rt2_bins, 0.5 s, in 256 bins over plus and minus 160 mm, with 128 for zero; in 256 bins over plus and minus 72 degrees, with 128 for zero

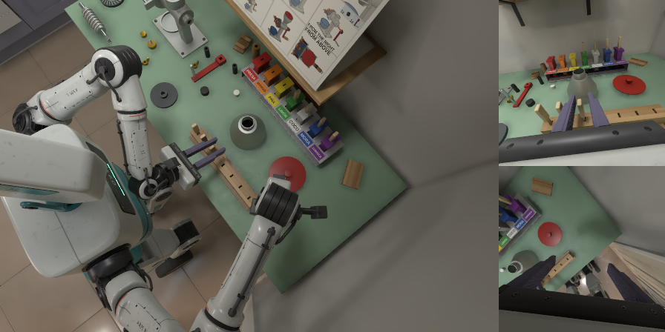R 430 -289 259, 0 0 -100, -71 -70 0, 128. L 426 -20 105, 88 11 -47, 12 -99 0, 30. Camera 356 -317 1063, 12 20 -97, 85 -53 0

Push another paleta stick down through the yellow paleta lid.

0 128 128 128 128 128 128 0 128 128 124 128 128 128 241
